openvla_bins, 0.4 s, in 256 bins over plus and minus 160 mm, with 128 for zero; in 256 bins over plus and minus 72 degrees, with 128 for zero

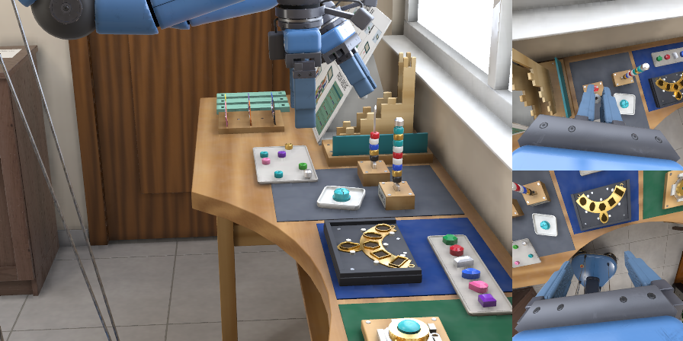R 68 -90 1178, 4 94 35, 2 35 -94, 94. L 201 -153 1471, 53 84 12, -34 33 -88, 15. Base. Camera 553, -3 -94 -35

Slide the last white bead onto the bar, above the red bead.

128 128 128 128 128 128 255 143 137 125 128 128 128 1 128 128 128
